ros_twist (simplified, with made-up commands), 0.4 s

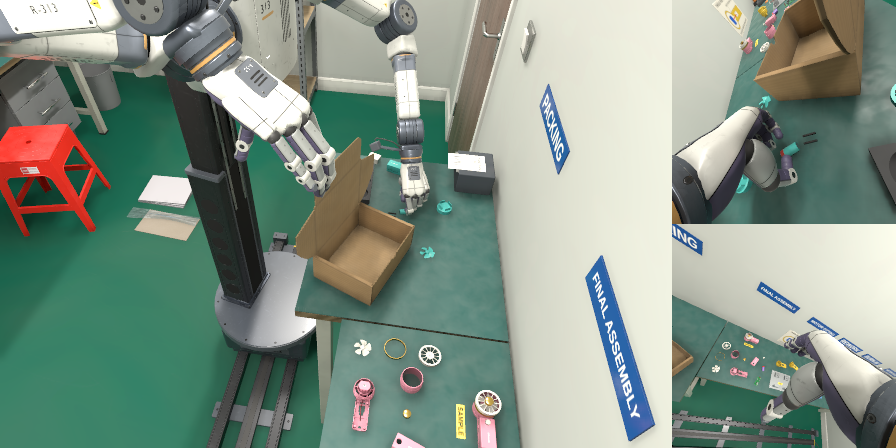R 378 -472 608, 0 0 -100, 100 0 0, 96, tips 15 -12 123, 21 106 124, 4 106 125, -13 107 122, -28 104 102. L 452 101 25, 0 0 -100, -48 88 0, 15, tips 17 -26 107, 17 -69 108, 6 -44 74, -10 -40 66, -21 -39 60. Base. Camera 594 -854 965, -24 64 -73, 93 36 1

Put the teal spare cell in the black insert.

right_twist: {linear: {x: 0.000, y: 0.000, z: 0.000}, angular: {x: 0.00, y: 0.00, z: 0.00}}
right_gripper: {position: 0.096}
right_thumb: {thumb_x: 0.000, thumb_y: 0.000, thumb_z: 0.000}
right_index: {index_x: 0.000, index_y: 0.000, index_z: 0.000}
right_middle: {middle_x: 0.000, middle_y: 0.000, middle_z: 0.000}
right_ring: {ring_x: 0.000, ring_y: 0.000, ring_z: 0.000}
right_little: {little_x: 0.000, little_y: 0.000, little_z: 0.000}
left_twist: {linear: {x: 0.003, y: -0.002, z: -0.052}, angular: {x: -0.01, y: 0.02, z: 0.00}}
left_gripper: {position: 0.016}
left_thumb: {thumb_x: 0.000, thumb_y: 0.000, thumb_z: 0.000}
left_index: {index_x: 0.000, index_y: 0.000, index_z: 0.000}
left_middle: {middle_x: 0.000, middle_y: 0.000, middle_z: 0.000}
left_ring: {ring_x: 0.000, ring_y: 0.000, ring_z: 0.000}
left_little: {little_x: 0.000, little_y: 0.000, little_z: 0.000}
cmd_vel: {linear: {x: 0.000, y: 0.000}, angular: {z: 0.000}}
